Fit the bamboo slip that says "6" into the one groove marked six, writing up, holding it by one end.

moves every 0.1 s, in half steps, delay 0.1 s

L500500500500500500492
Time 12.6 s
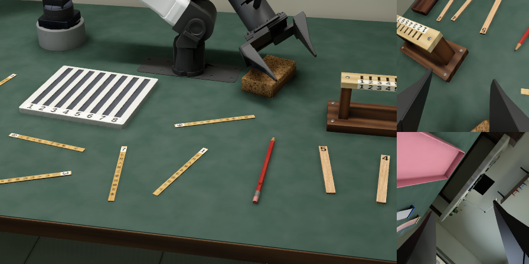C533 R332617521483546413564438454075 L542621500554556437419555479075

L497500499503502501500
L496502497504506500491
L491504496510514501500
L487506493518524504492
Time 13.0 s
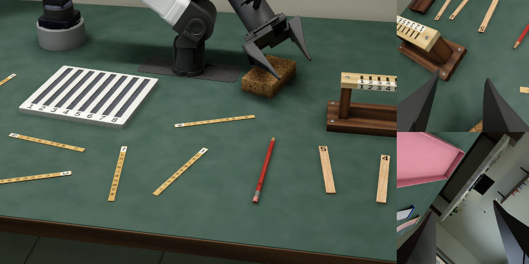C533 R332617521483546413564438454075 L542622500553557437418555481059

L484504491523530504500
L482504487524534503492
L479506486524534503500
L480508488524534503492
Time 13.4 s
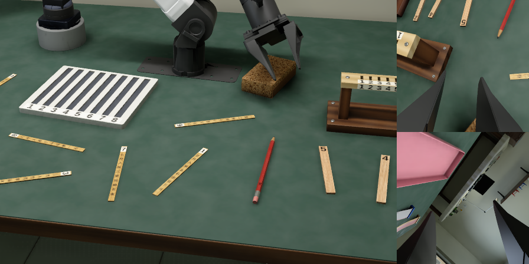C533 R332617521483546413564438454075 L539624498540568439416554505043

L480510488526532502500
L481510490528532501492
L481508490530532500500
L482508492530532500500
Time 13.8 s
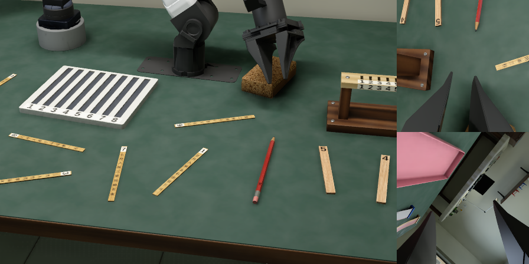C533 R332617521483546413564438454075 L535627496526580446419549533027

L479510491530532500500
L478510494529532498500
L478510494530532497500
L479510495529532495500
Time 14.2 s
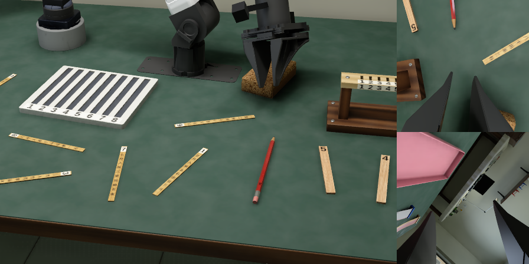C533 R332617521483546413564438454075 L532629495518588455427542553027

L481510494531530494500
L480510493531530494500
L482510492532530492500
L482510492531530490500
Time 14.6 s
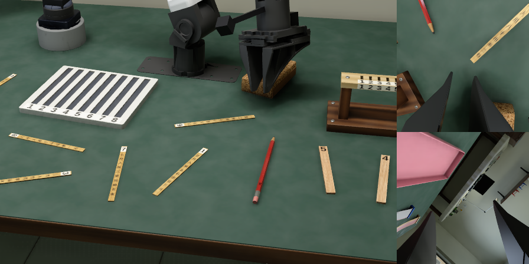C533 R332617521483546413564438454075 L528631493515594470439532573027

L483508493530528488500
L482510492530528488500
L483510493532528487500
L482510492531528486500
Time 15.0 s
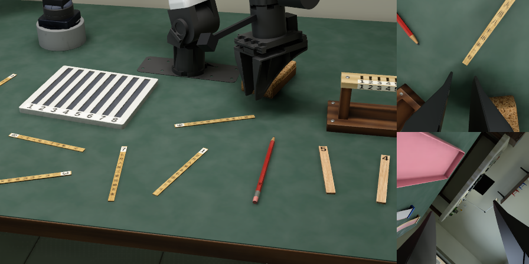C533 R332617521483546413564438454075 L525634492519597486454521586027

L484508491530526484500
L484508491529524482500
L484508491527522483500
L486508492523518483500
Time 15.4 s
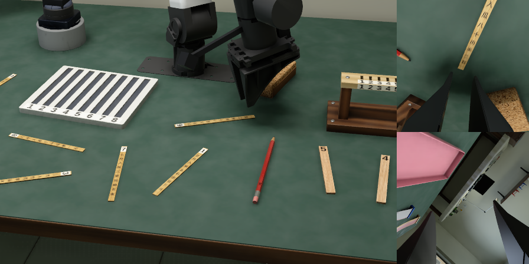C533 R332617521483546413564438454075 L522636490528596500471508595027

L492504493516514487500
L495500496511508492500
L498498496506504494500
hold
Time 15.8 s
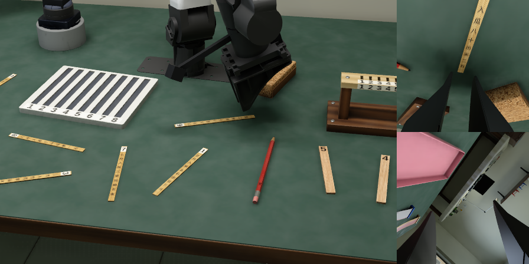C533 R332617521483546413564438454075 L520637490535593507479501598027

hold
hold
L504504500501502497500
L510512501497502495500
L514522504496504493500
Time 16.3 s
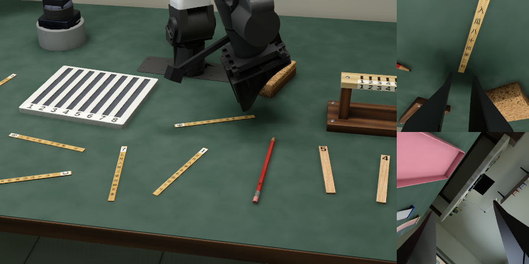C533 R332617521483546413564438454075 L520637489536593507479501598027

L514528508496504493500
L514526508496502493500
L512520505
L508514502
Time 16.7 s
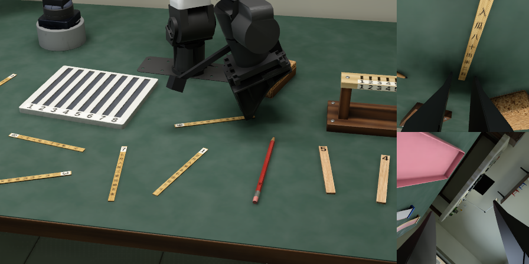C533 R332617521483546413564438454075 L522642490539592504482504598027

L505510502
hold
L505508502499498498480
hold
hold
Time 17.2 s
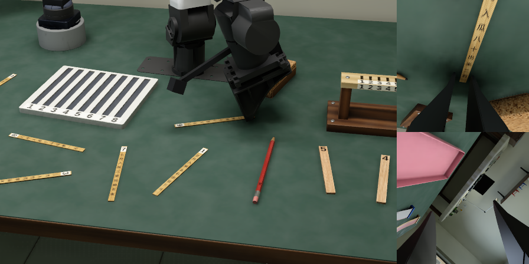C533 R332617521483546413564438454075 L523643490540592503482505598010

L503508505501500497497
hold
L503508505502500499497
L503508505502498499500
hold
L503508505
L503506505
L503494505502500499500
L500478504502504499500
L492456502502516499500
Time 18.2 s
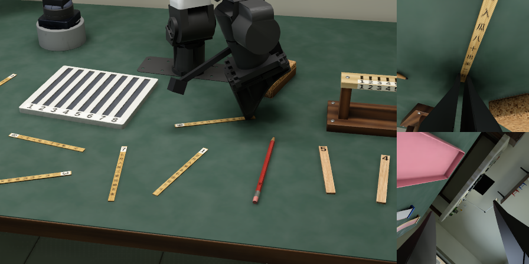C533 R332617521483546413564438454075 L523643490540592502482505598008

L485438492498530496500
L474444485496540497500
L459460484497544499500
L451476486500544500500
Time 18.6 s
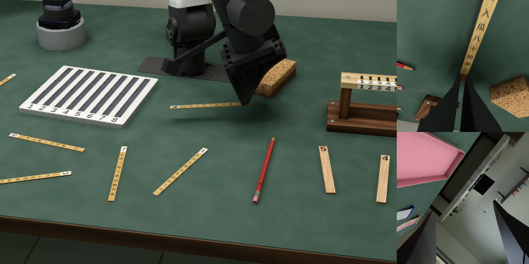C533 R332617521483546413564438454075 L519634489540591496500504600008

L447482486499546498500
L448484485497546499500
L447486486497546499500
L446492488500544500500
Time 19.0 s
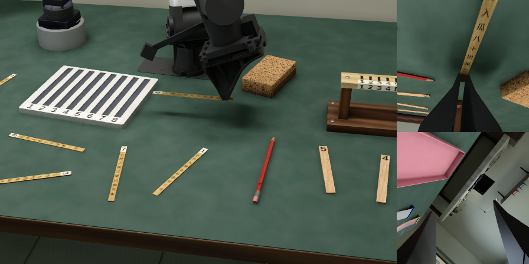C533 R332617521483546413564438454075 L510632487539591487524504597008

L444496489500544500500
L442496490500546500500
L441496489497546499500
L442498493499546498500
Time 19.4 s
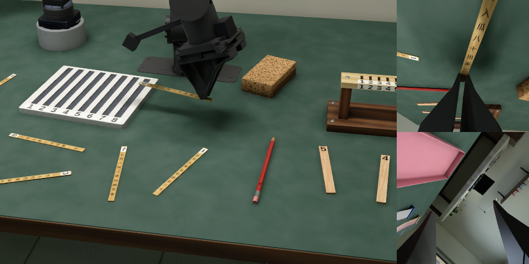C533 R332617521483546413564438454075 L500631486534591477550503587008

L441500496500546500500
L440502498500546500500
L443502499498544501500
L442500502498544501500
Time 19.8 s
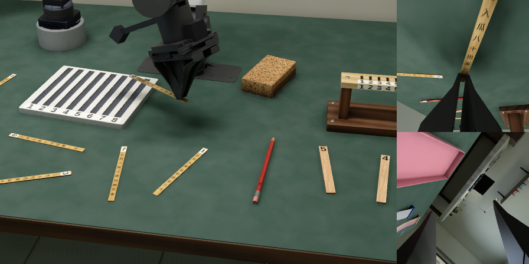C533 R332617521483546413564438454075 L490631485527591469572502569008

L444500506500546500500
L443502508499546498500
L442502511497546499500
L443502513498546501500
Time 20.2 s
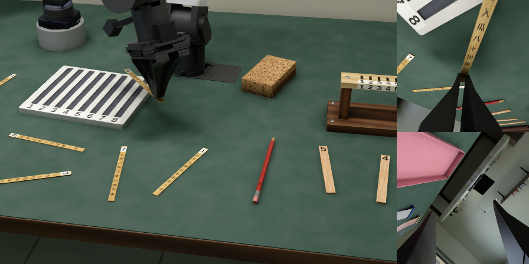C533 R332617521483546413564438454075 L478631486517591462590502544008

L445504516500546500500
L444506519500546500500
L445510521500546500500
L446510522502546499500
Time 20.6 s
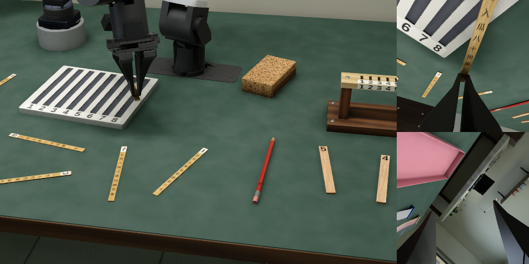C533 R332617521483546413564438454075 L469631488507591458598502521008

L448512521502546499500
L446514522501546497500
L448516521499544498500
L456520519502540499500
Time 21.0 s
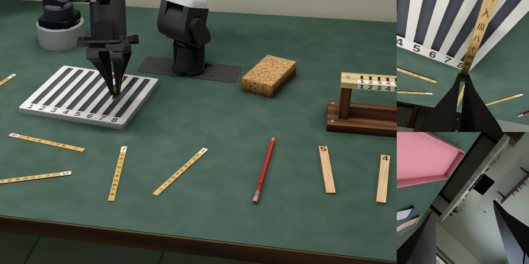C533 R332617521483546413564438454075 L459632491495591458600502493008

L465524515502534499500
L474528512502524499500
L484526509502516499500
L492520507502510499500
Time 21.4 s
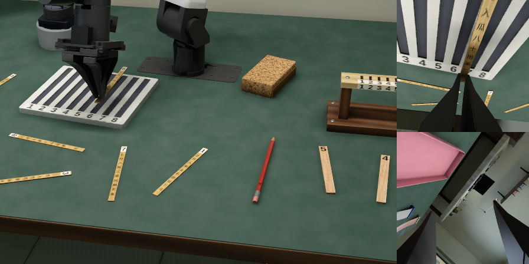C533 R332617521483546413564438454075 L452635494487591460596502472008

hold
hold
hold
L495510507501502502500
L491512509501500506500
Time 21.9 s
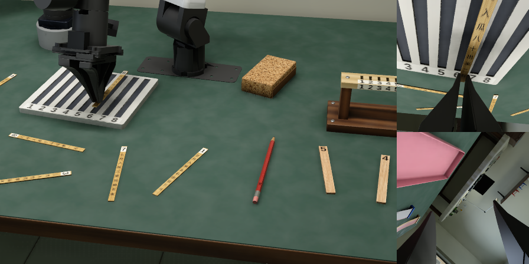C533 R332617521483546413564438454075 L451637494486591460595502469008

L491518509
L493518508
L497516506
L497514504
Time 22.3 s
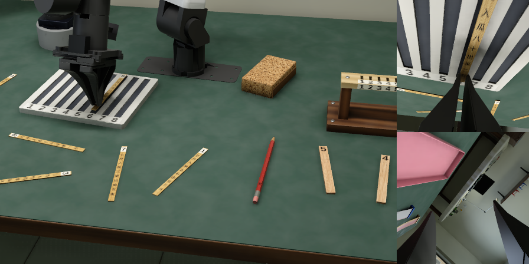C533 R332617521483546413564438454075 L450639495484590460595503470008

hold
L497508504503502501500
hold
hold
L497508504503502501510
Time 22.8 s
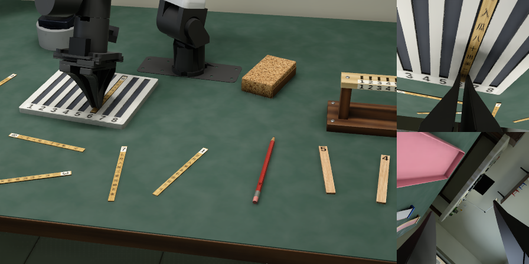C533 R332617521483546413564438454075 L450640495483590460595504469008

hold
L500508504
hold
L500504504502500499500
L504486507
L507460512502500499527
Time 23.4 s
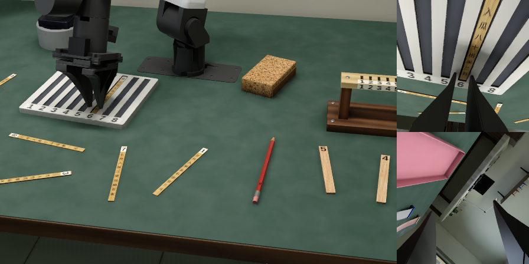C533 R332617521483546413564438454075 L450640495483590460595505469018

L512428526
L510408535
L511418537
L512444530
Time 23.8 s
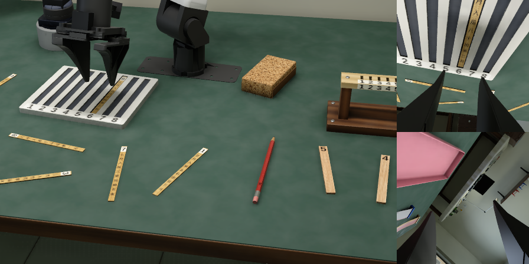C533 R332617521483546413564438454075 L452628501483591461595504469045

L509472516
L504484507
hold
L497490499
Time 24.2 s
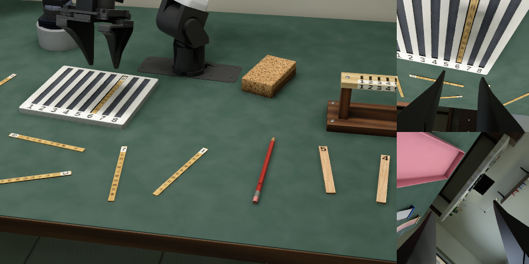C533 R332617521483546413564438454075 L454624504484591462595504469045

hold
hold
hold
hold
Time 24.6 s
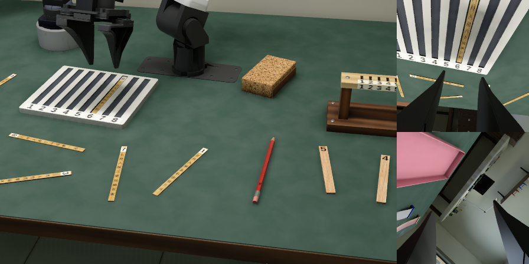C533 R332617521483546413564438454075 L454624504484591462595504469045

hold
hold
hold
hold
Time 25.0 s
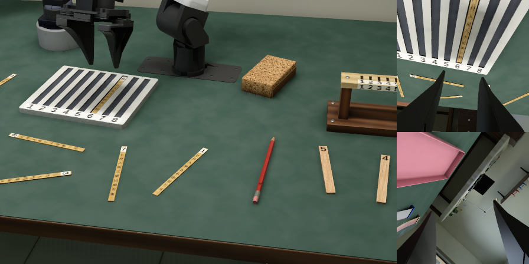C533 R332617521483546413564438454075 L454624504484591462595504469045

done
